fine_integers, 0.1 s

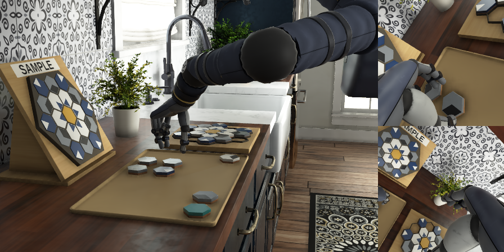R 439 35 1329, 0 0 -100, 100 0 0, 96, tips 15 -12 123, 21 106 124, 4 106 125, -13 107 122, -28 104 102. L 532 187 971, 0 0 -100, -87 50 0, 55, tips 15 -12 124, 24 -82 126, 6 -82 125, -10 -40 66, -21 -39 60. Camera 148 1341 1283, 28 -94 -21, -96 -28 0
43908,3544,132896,-22203,-22210,0,9600,1494,-1202,12307,2111,10563,12424,395,10632,12533,-1254,10667,12163,-2815,10435,10223,53248,18664,97136,15699,-27191,-14,5511,1472,-1183,12449,2402,-8151,12556,620,-8238,12519,-991,-3983,6592,-2093,-3918,5952

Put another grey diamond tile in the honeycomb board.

43953,3461,132884,-22201,-22213,1,9600,1492,-1200,12307,2112,10562,12425,393,10631,12533,-1256,10666,12164,-2816,10434,10224,53275,19105,96969,15695,-27231,3,5525,1486,-1142,12448,2401,-8099,12557,616,-8310,12532,-997,-3972,6587,-2134,-3920,5887
